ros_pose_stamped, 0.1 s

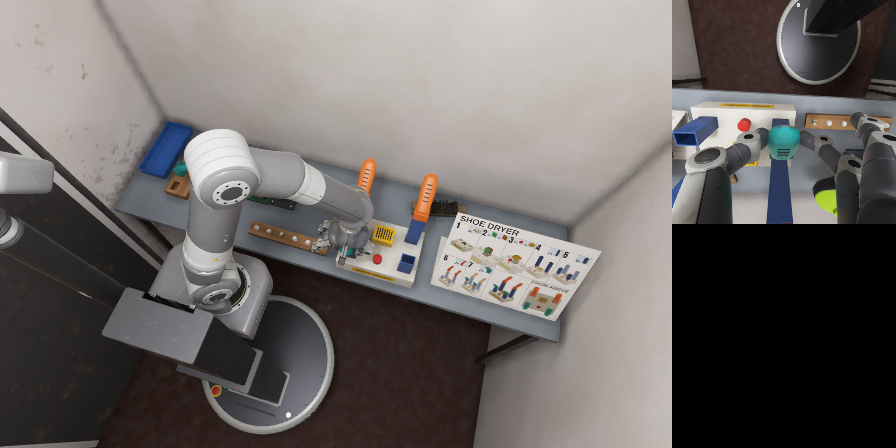R 304 -270 229, 2 5 -100, 0 100 5, 35, tips 0 -30 175, 30 95 176, 0 28 177, -30 94 176. Base. Camera -163 -384 1368, 42 13 -90, 29 -96 -1
pose: {position: {x: 0.3039, y: -0.2700, z: 0.2291}, orientation: {x: 0.002, y: 1.000, z: 0.024, w: 0.009}}
gripper: {position: 0.0346}
thumb: {thumb_x: 0.0000, thumb_y: -0.0301, thumb_z: 0.1749}
index: {index_x: 0.0303, index_y: 0.0946, index_z: 0.1759}
middle: {middle_x: 0.0000, middle_y: 0.0278, middle_z: 0.1771}
ring: {ring_x: -0.0303, ring_y: 0.0945, ring_z: 0.1758}
base: {forward: 0.0000, left: 0.0000, turn_left: 0.000}

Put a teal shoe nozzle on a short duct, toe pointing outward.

pose: {position: {x: 0.3040, y: -0.2699, z: 0.2300}, orientation: {x: 0.002, y: 1.000, z: 0.024, w: 0.009}}
gripper: {position: 0.0215}
thumb: {thumb_x: 0.0000, thumb_y: -0.0311, thumb_z: 0.1749}
index: {index_x: 0.0303, index_y: 0.0949, index_z: 0.1759}
middle: {middle_x: 0.0000, middle_y: 0.0268, middle_z: 0.1771}
ring: {ring_x: -0.0303, ring_y: 0.0945, ring_z: 0.1757}
